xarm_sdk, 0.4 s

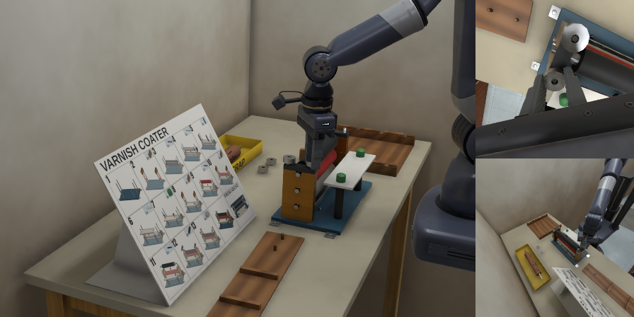R 405 148 160, 1 0 -100, 63 -78 0, 27. Base. Camera 14 1480 705, 37 -85 -37, -92 -40 2
arm.set_servo_cartesian([405.1, 147.9, 159.8, 180.0, -0.5, 39.1])
arm.set_gripper_position(208)
base.move(0.0, 0.0, 0.0)

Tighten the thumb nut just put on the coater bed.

arm.set_servo_cartesian([405.1, 148.0, 160.4, 180.0, -0.4, 37.7])
arm.set_gripper_position(308)
base.move(-0.1, 0.1, 0.0)
